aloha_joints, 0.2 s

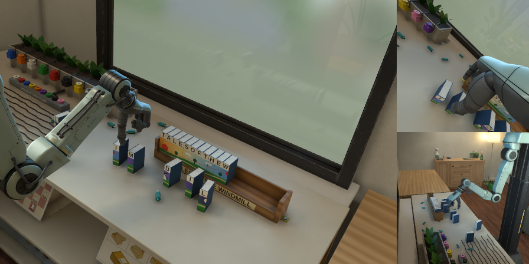R joints 5 6 118 9 -88 -12, 579 10 885, 0 0 -100, 98 18 0, 53, tips 19 7 149, 19 105 150, 8 53 89, -13 48 80. Torso joints 642. Base. Camera -246 -746 1591, 73 44 -52, 57 -81 12
[0.080, 0.099, 2.064, 0.153, -1.532, -0.217, 0.46, 0.019, 0.007, 0.149, 0.019, 0.105, 0.150, 0.008, 0.053, 0.089, -0.013, 0.048, 0.080, 0.642, 0.000, 0.000, 0.000]

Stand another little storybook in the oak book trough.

[0.017, 0.065, 2.074, 0.126, -1.505, -0.179, 0.46, 0.019, 0.007, 0.149, 0.019, 0.105, 0.150, 0.008, 0.053, 0.089, -0.013, 0.048, 0.080, 0.642, 0.000, 0.000, 0.000]
